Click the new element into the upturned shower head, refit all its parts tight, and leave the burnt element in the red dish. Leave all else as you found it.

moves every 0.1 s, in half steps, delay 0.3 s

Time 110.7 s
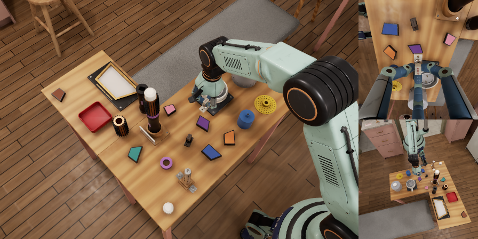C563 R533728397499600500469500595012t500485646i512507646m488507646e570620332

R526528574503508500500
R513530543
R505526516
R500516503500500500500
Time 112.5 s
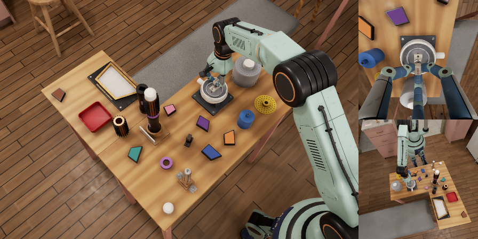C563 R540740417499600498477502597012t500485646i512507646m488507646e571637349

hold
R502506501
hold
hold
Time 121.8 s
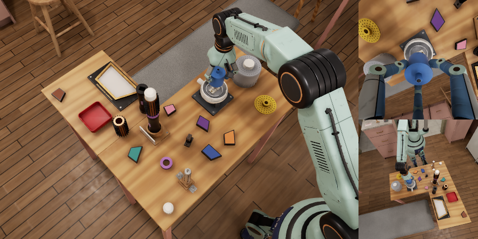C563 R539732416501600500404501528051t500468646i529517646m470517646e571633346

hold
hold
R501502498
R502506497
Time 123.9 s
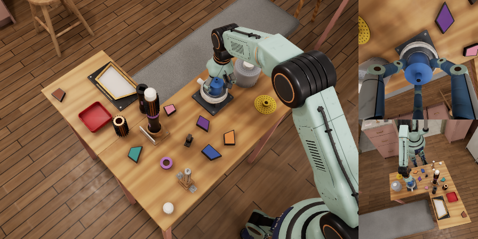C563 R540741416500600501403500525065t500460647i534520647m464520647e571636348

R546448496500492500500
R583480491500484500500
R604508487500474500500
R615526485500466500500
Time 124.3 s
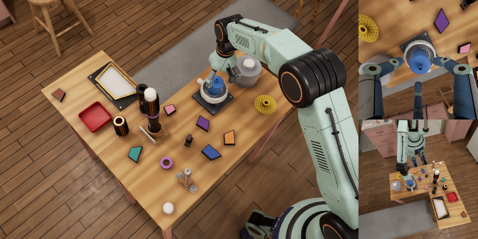C563 R544730415500600501402500522072t500457646i538522647m462522647e574629344

R615540485498462499500
R615548485498460499500
R609558486498466499500
R601564487500472497500
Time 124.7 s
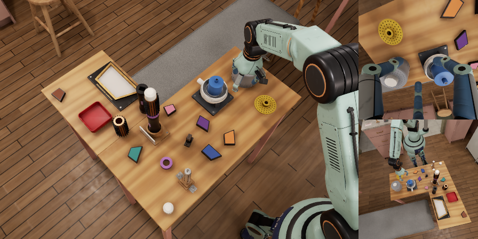C563 R572736412499600500400499494072t500456646i538522647m462522647e585623343

R577570489501482498500
R549568492501492498500
R525554497
R507536498
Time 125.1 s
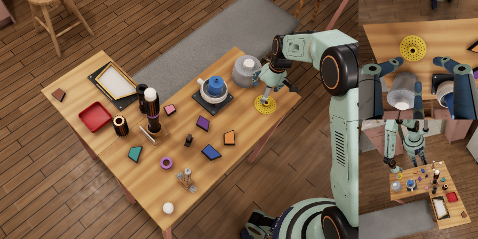C563 R591751410499600500403499477072t500456647i538522647m462522647e593626349

R498518499
hold
hold
hold
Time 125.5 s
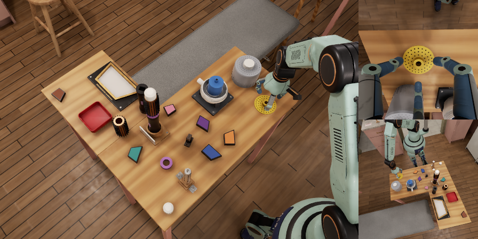C563 R593757410500600500403500476072t500456647i538522647m462522647e594630352

R500508500t500512500i490494500m510494500
R500516500
R500522500t500511500i490494500m511494500
R498524499t500503499i496498499m504498499
R498522499t500507498i491495497m509495497
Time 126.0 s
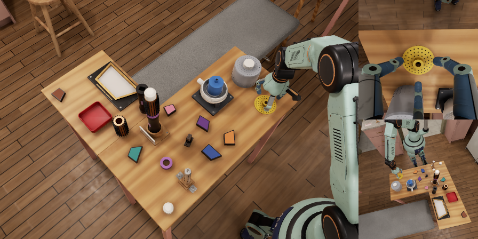C563 R593759410500600500403500476056t500465647i531518647m468519647e594632353

R500520500t500502499i497498499m503498499
R500514500t500506499i492495498m508495498
R500506500t500498501i502501501m498501501
R500502500i503502502
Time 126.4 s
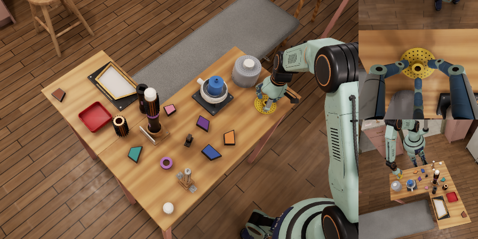C563 R592763410500600500403500476041t500472645i524514645m475514645e593635355

Ri505503502
Rm498501501
hold
Rt500504500i496498500m503498500
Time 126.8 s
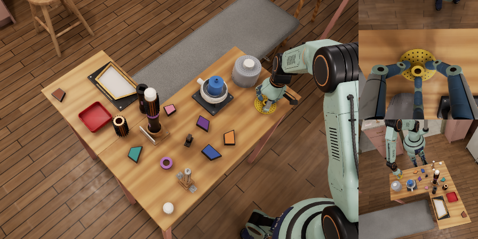C563 R592765410500600500403500476042t500471646i525515646m475514646e593635356

Rm504498500
Rm504498500
Rt500504500i496497500m504498500
Ri496497500m504498500
Rt500504500i496498500m504498500
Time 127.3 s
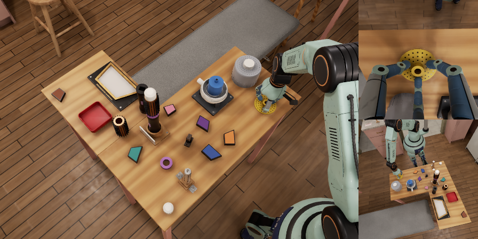C563 R592765410500600500403500476036t500474646i522513646m478513646e593635356

Rt500504500i496498500m504498500
Ri496498500m504498500
Rt500504500i496497500m504497500
Rt500501500i497498499m502498499
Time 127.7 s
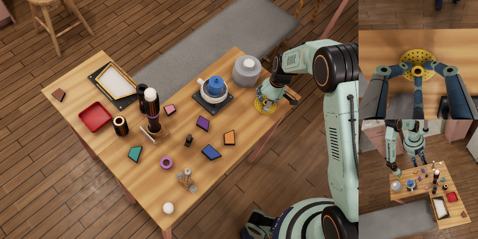C563 R592765410500600500403500476027t500478646i518511647m481511646e593635356

Rt500506498i492495496m508495496
Rt500510495i486492492m513492492
R500496500t500512495i485492492m515492492
R497478500t500511495
R492456501500498500500m514492493
R469428504500492500500
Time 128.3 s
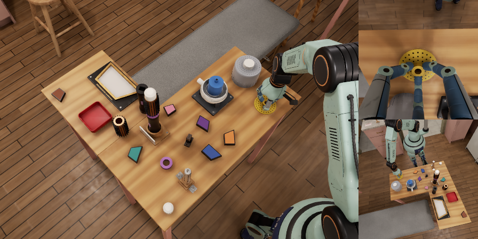C563 R592765410500600500403500476022t500480646i516509646m484509646e593635355

R443406509499486502500
R420406512499478502500
R405414515500470500500
R397426516500464500500
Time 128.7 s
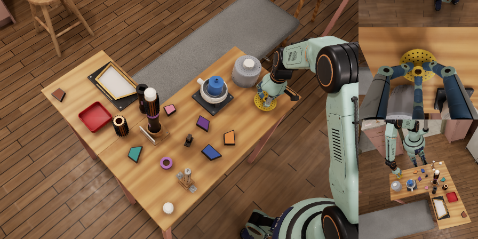C563 R588753410500600501404500472022t500481646i516509646m484510646e591627349

R391436517499462502500
R387444516499462502500
R388456517500468500500
R399478516500476500500
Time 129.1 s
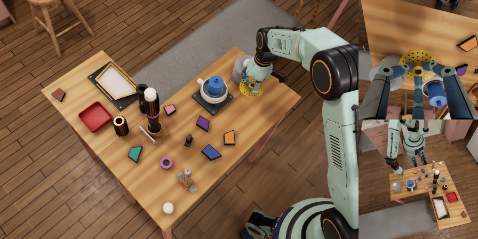C563 R567735413500600501413500451022t500481646i516509646m484510646e582624343

R419498510499484502500
R452516506500490503500
R480522502
R496516502
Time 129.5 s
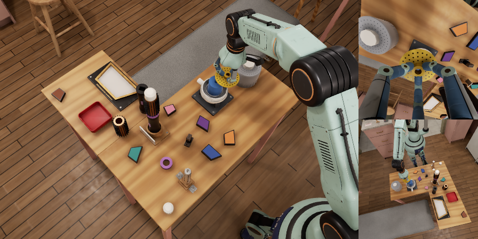C563 R544727416501600500426500433021t500481646i516509646m484510646e573630344

hold
hold
hold
R500502500
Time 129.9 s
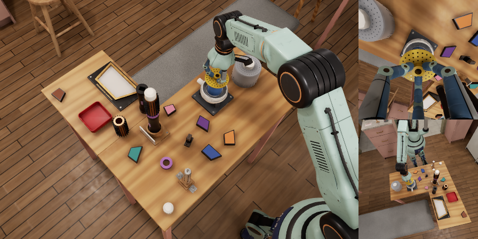C563 R539730417500600500428500431021t500481646i516509646m484510646e572632345

R500504500
R498506499500500497500
R500508497
R498512499
R500514500
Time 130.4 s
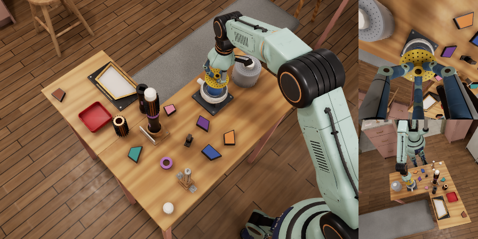C563 R539731417500600500428500431021t500481646i516509646m484510646e572632346

R500514500
R501514498
R500512500
R500508500
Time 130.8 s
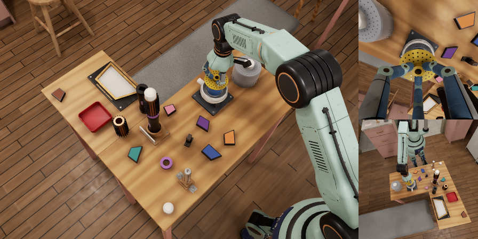C563 R539734416501600500428500431021t500481646i516509646m484510646e571633346

hold
hold
R500502500500498500500t500508497i489495495m510494495
R500500500500496500500t500503499i496498499m504498499
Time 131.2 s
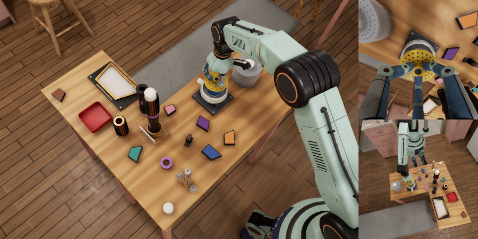C563 R539735416501600500428500431021t500481646i516509646m484510646e571634347

R500500500500496500500t500499500i501500500m499501500
R500498500500496500500t500497500i503501500m497502500
R500490500t500495500i504502500m496502500
R505476504500498500500t500485500i514508500m487507500
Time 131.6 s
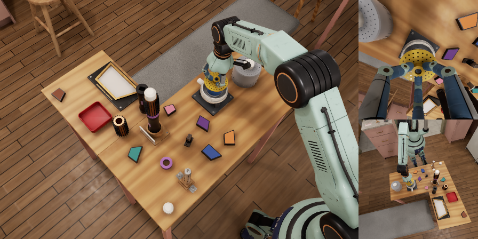C563 R539735416501600500429500429023t500480646i516509647m483510647e571634346

R524456518500494500500t500488500i512507500m489506500
R547442537500486500500
R573456556500474500500i503502500
R593482569500464500500
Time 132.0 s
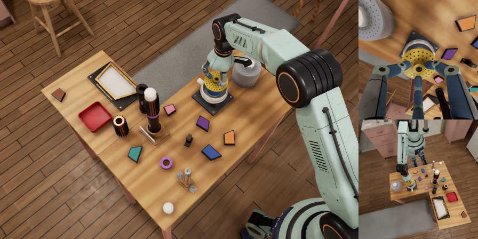C563 R541730418501600500431501427047t500467646i527515647m473515647e573632346

R601508576500456500500
R599524574500454500500
R585540563500462500500
R563550546502474501500
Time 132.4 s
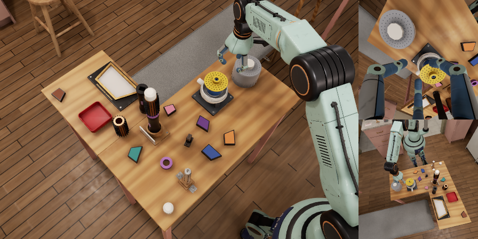C563 R560725432500600500452500412053t500466646i530517647m470517646e582636353

R536546528502486501500
R514534511
R503518502
R500504500501500498500
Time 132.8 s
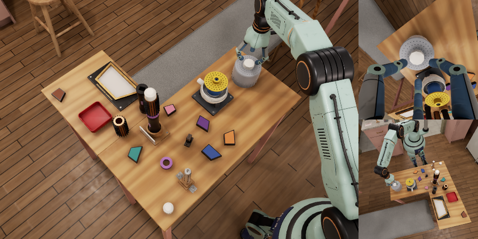C563 R574735443499600499472499404053t500466646i530517647m470517646e589648361

R498500499
hold
hold
hold
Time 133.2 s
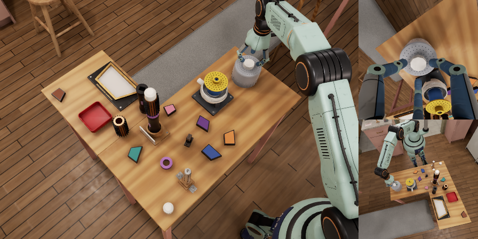C563 R574736443500600500472500404053t500466646i530517647m470517646e589649362

R500508500
R500516500
R498524499
R498526499
R498526499
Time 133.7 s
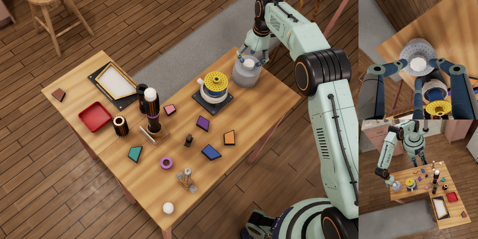C563 R574738443500600500472500404053t500466646i530517647m470517646e589649362

R500522500
R500514500
R500508500
hold
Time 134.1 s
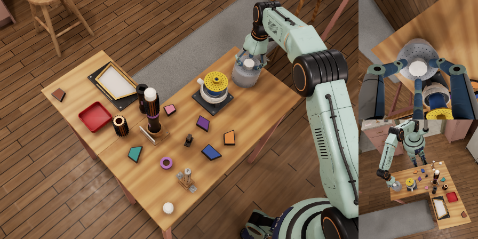C563 R574743443500600500472500404053t500466646i530517647m470517646e588652363

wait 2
Rt500504500i495498500m504498500
hold
Rt500504500i495497500m504498500
Rt500504500i495497500m504498500
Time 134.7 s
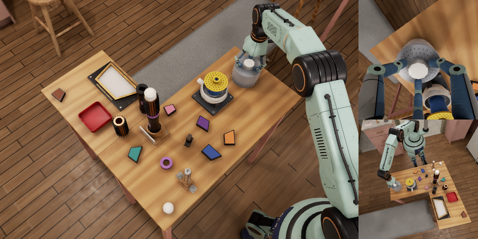C563 R574744443500600500472500404053t500466646i530517647m470517646e588652363

Rt500504500i495497500m504498500
Rt500504500i498499500m504498500
Rt500501500i498499499m501500500
Rt500512495i484490492m515491493
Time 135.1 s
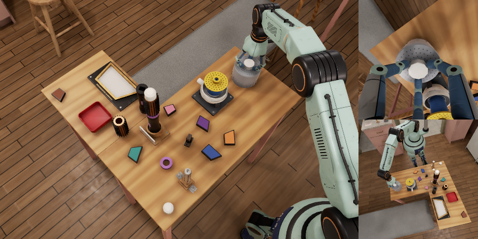C563 R574744443500600500472500404040t500472647i524514647m475514647e588652363

Rt500523489i470483482m528484483
Rm527484484
R500490500
R500472500t500521491i473483484
R494444495t500524489i469481480m530483482
R483416487500498500500t500523489i470482481m529484483
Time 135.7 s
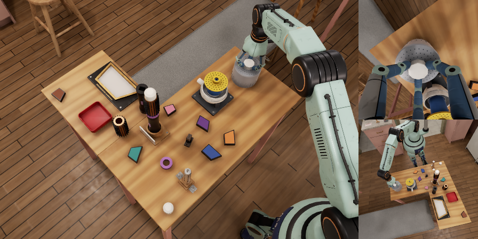C563 R574743443500600500472500404036t500474646i522513646m477513646e588652363

R470400477500494500500t500524489i469482480m530484482
R458398470500490500500t500526487i466480477m533482479
R450398464500486500500t500529484i463478473m536480475
R445400460499482502500
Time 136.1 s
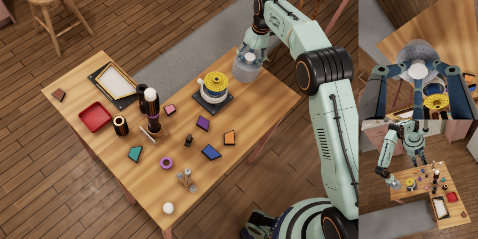C563 R571728440500600500474500403036t500474646i522513646m477513646e587642358

R440406456497478500500
R436410453497476500500
R432424450500478500500
R431442449500480500500
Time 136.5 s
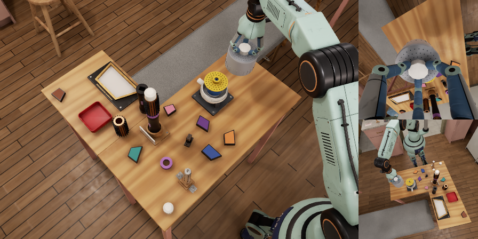C563 R559706431500600500487500401036t500474645i522513646m478513645e583631349

R438476452497484500500
R451518462497488500500
R466558476499490502500
R480592487
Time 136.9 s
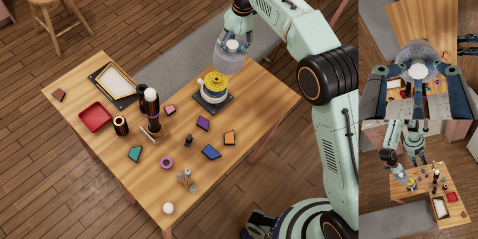C563 R545694420500600500502500400036t500474645i522513646m478513645e578624341

R492604494500498500500
R498594496
R500570497
R500546500
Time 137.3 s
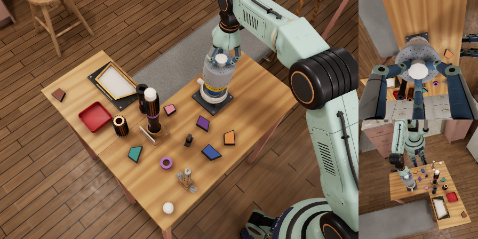C563 R540712417500600499507499400036t500474645i522513646m478513645e574626342

R500524500
R501508498
hold
hold
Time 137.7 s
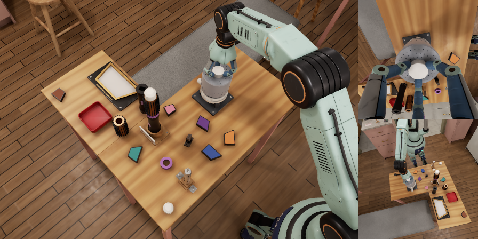C563 R539723417500600499507499400036t500474645i522513646m478513645e573629344

hold
R499506502
R499512502500500497500
R499516502
R499516502
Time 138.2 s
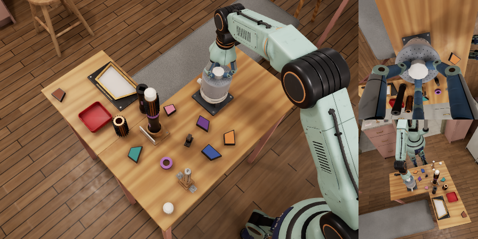C563 R539724416500600500507500400036t500474645i522513646m478513645e573630344

R500512500
R501508498500506500500
R500504500500532500500
R499502502500562500500
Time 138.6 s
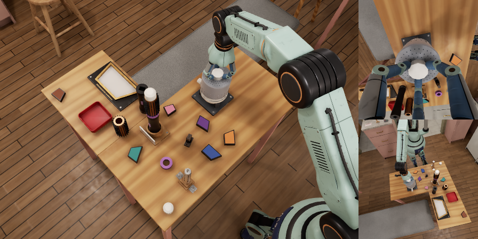C563 R539727417501600499507499400036t500474645i522513646m478513645e572631345

R500502500500588500500
R502502501500606500500
R500502503500612500500
R499502502500614500500
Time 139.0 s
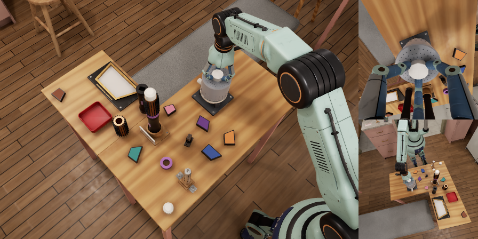C563 R539728416501600499474499403036t500475645i522513646m478514645e572631345

R499502502500616500500
R499502502500616500500
R500502500500616500500
R500502500500616500500
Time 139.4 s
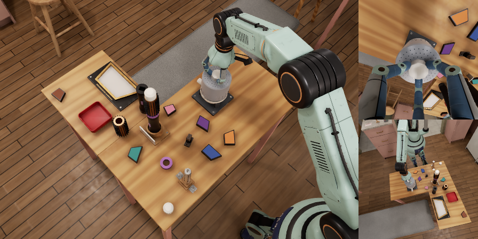C563 R539728416500600499406499465036t500474645i523513646m478514645e572631345

R500502503500616500500
R500502503498614499500
R499502502498616499500
R499502502500614500500
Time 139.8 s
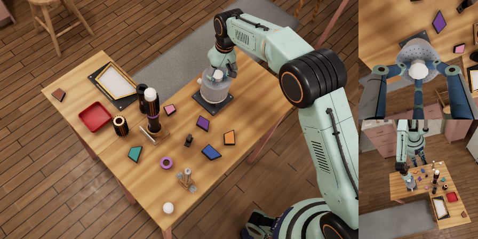C563 R539728416499600500408499539036t500474645i523513646m478514645e572631345

R500502500500616500500
R500502500500616500500
R500502503500616500500
R500502503500614500500
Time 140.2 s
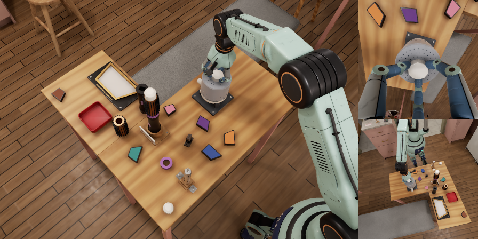C563 R539728416499600501470499595036t500474645i523512646m478513645e572631345

R499502502499614502500
R499502502499614502500
R500502503498616499500
R500502503498614499500
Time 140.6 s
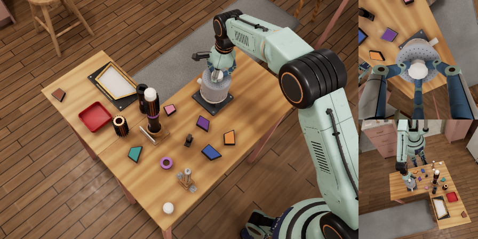C563 R539728416500600501553499585036t500474645i522512646m478513645e572631345

R500502503499614502500
R500502503499616502500
R500502503500616500500
R500502503500610500500
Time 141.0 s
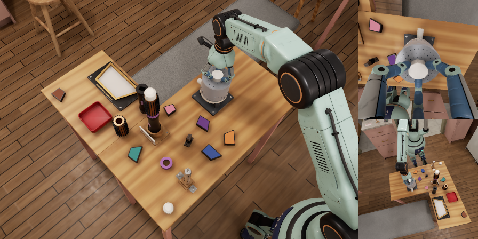C563 R539728416500600500599500514036t500474645i522513646m478513645e572631345

R502502501500594500500
R502502501499572502500
R500502503499540502500
R500500503500512500500
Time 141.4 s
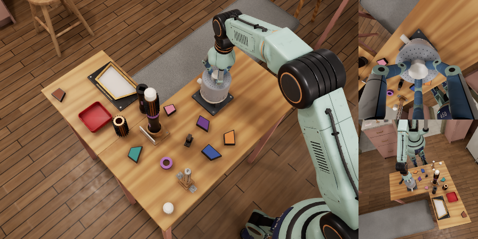C563 R539729416500600500577500436036t500474645i522513646m478513645e572631345

hold
hold
R502502501t500515494i479488489m520489490
R502502501500496500500t500499500i499500500m501500500
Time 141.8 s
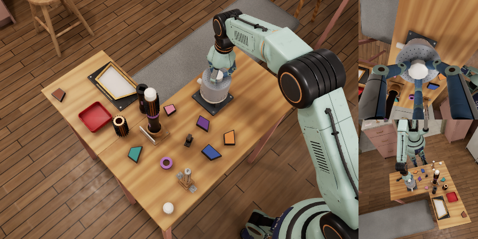C563 R539729416500600500558500419036t500474645i522513646m478513645e572631345

R502502501500494500500t500498500i502501500m498501500
R502502501500488500500t500496500i503502500m497502500
R502502501502464501500t500496500i503501500m498502500
R500502500502438501500
R500500500500416500500t500500499m499501500
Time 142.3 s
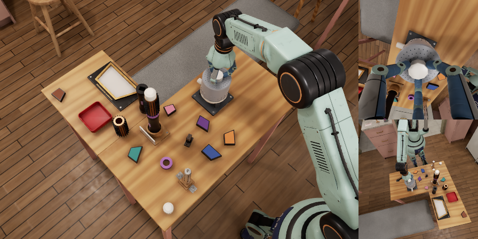C563 R539729416500600500560500420041t500472645i524514646m475514646e572631345

R500500500500404500500t500500501i503502500m498501500
R500500500500400500500t500499501i503502500m498501500
R500500500500398500500t500498501m498501500
R500500500500398500500
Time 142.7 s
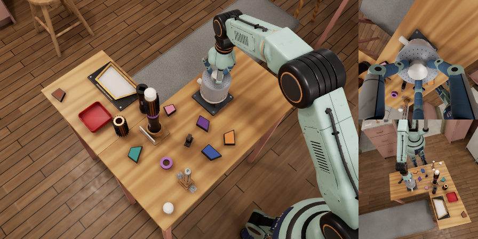C563 R539729417500600500592500460046t500469645i526515646m474516646e572631345

R500500500500398500500t500498500
R500500500500398500500
R500500500500396500500
R500500500500398500500
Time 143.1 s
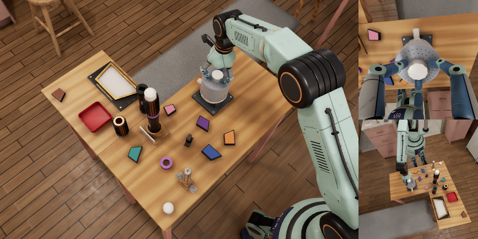C563 R539729417500600500590500544051t500467646i529517646m471517646e572631345

R500500500500400500500
R500500500500398500500
R500500500500396500500
R500500500500398500500
